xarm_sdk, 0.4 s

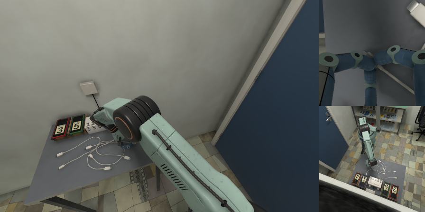R 459 211 34, -24 -46 -86, 40 76 -52, 4, tips 0 -3 129, 13 5 133, -13 5 132. Base. Camera 50 184 713, 68 -23 -70, -32 -95 0
arm.set_servo_cartesian([459.0, 211.3, 34.0, -149.0, 0.3, 152.2])
arm.set_gripper_position(26)
arm.move_thumb(0.0, -3.2, 129.3)
arm.move_index(12.7, 4.5, 132.5)
arm.move_middle(-13.0, 5.0, 132.5)
base.move(0.0, 0.0, 0.0)

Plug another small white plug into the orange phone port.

arm.set_servo_cartesian([468.5, 200.0, 64.4, -149.1, 0.2, 168.8])
arm.set_gripper_position(0)
arm.move_thumb(0.0, -2.4, 129.2)
arm.move_index(4.4, 2.5, 127.3)
arm.move_middle(-4.5, 2.8, 127.3)
